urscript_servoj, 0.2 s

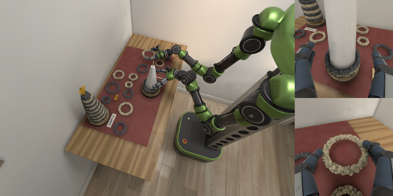R joints 14 8 105 43 -60 61, 698 -317 892, 85 -28 -44, -27 -96 8, 100, tips 0 -60 146, 12 52 148, -12 63 146. L joints -38 5 125 -10 -64 114, 570 -10 970, 85 26 -47, 25 -97 -8, 126, tips 0 78 144, 12 -75 146, -12 -77 145. Torso joints 520. Base. Camera 461 610 1771, 12 -49 -86, -96 -29 3
servoj([0.2419, 0.1393, 1.8396, 0.7448, -1.0510, 1.0723]) # right
rq_move(53) # right
set_thumb([0.000, -0.060, 0.146]) # right
set_index([0.012, 0.052, 0.148]) # right
set_middle([-0.012, 0.063, 0.146]) # right
servoj([-0.6612, 0.0819, 2.1807, -0.1809, -1.1226, 1.9894]) # left
rq_move(0) # left
set_thumb([0.000, 0.078, 0.144]) # left
set_index([0.012, -0.075, 0.146]) # left
set_middle([-0.012, -0.077, 0.145]) # left
set_torso([0.520])
set_base([0.000, 0.000, 0.0000])

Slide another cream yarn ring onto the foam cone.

servoj([0.1541, 0.1488, 2.0222, 0.6100, -1.1517, 1.2753]) # right
rq_move(83) # right
set_thumb([0.000, -0.053, 0.146]) # right
set_middle([-0.012, 0.050, 0.148]) # right
servoj([-0.5910, 0.2783, 2.2377, -0.0303, -1.4180, 1.9084]) # left
set_thumb([0.000, 0.076, 0.146]) # left
set_index([0.012, -0.072, 0.147]) # left
set_middle([-0.012, -0.074, 0.147]) # left
set_base([0.000, 0.000, 0.0001])
